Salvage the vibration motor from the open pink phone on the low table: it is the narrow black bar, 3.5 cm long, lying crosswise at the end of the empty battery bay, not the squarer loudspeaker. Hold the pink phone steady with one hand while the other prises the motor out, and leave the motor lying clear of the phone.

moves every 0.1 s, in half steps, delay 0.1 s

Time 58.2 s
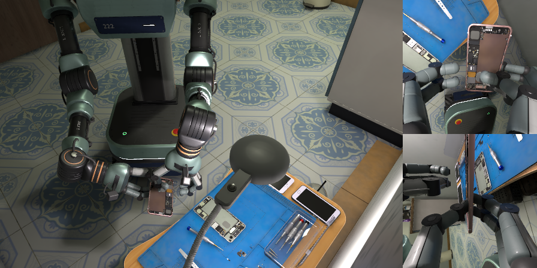C546 R464678367591541497460588475000t500495644i512507645m488506645e396644446 L476672360470594487405469498029t500524630i512477630m488477630e494643443

L499502501499500501500
hold
hold
L497506500
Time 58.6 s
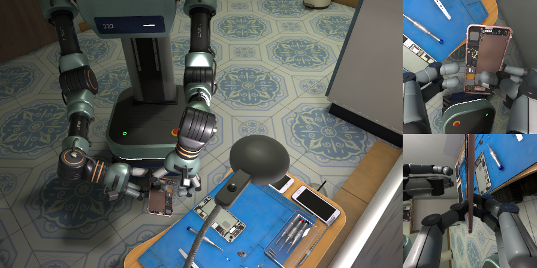C546 R464678367591541497460588475000t500495644i512507645m488506645e396644446 L475673360469594486405468498029t500524630i512477630m488477630e494643443

L494514497499502501500
L491522495497504503500
L491526495494502503500
L491522497496502502500
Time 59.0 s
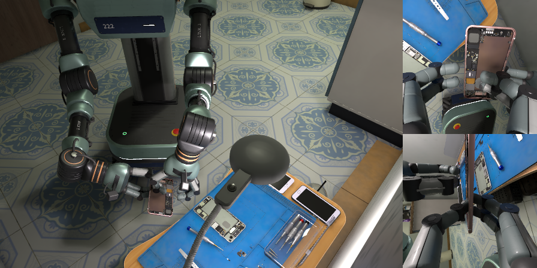C546 R464678367591541497460588475000t500495644i512507645m488506645e396644446 L474677359467593485406467500029t500524630i512477630m488477630e493643444

L493514499
L496508499
L497506500
hold
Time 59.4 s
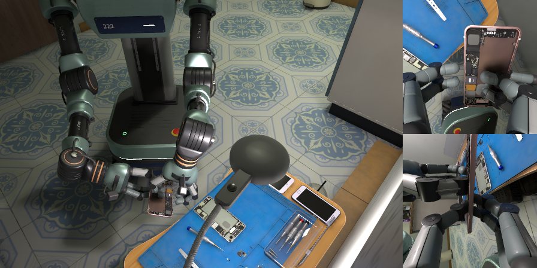C546 R464678367591541497459588475000t500495644i512508645m488506645e396644446 L473680358467593484406466501029t500523629i512477630m488477630e493644445

hold
Lt500497500i500504500m500504500
Lt500496500i500505500m500505500
hold
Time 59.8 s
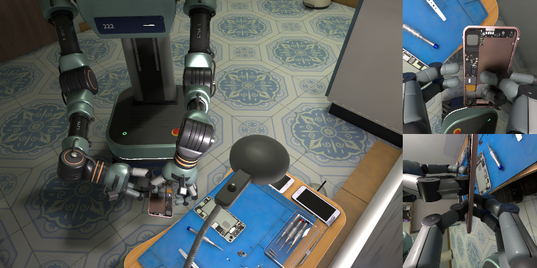C546 R464678367591541497459588475000t500495644i512508646m488506645e396644446 L473680358467593484406466501024t500521629i512480630m488480630e493644445

Lt500497500i500505500m500505500
Lt500498500i500505500m500505500
Lt500498500i500505500m500505500
Lt500497500i500499500m500505500
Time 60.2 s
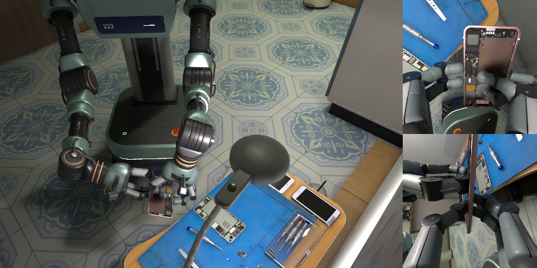C546 R464678367591541497460588475000t500495644i512508646m488506645e396644446 L473680358467593484406466501017t500519629i512484631m488484631e493644445

Lt500501500i500501499m500501499
Lt500498498i500503498m500502498
Lt500498499
Lt500497499m500503499
